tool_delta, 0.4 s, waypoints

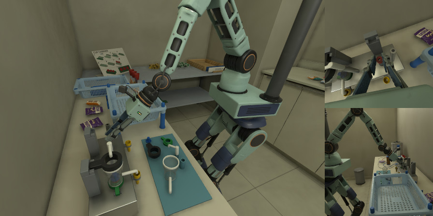R -189 368 441, -68 70 -21, -29 0 96, 22. Base. Camera 509, 1 49 87, 100 -3 0

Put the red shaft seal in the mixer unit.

R492500508500500500479 B500500500
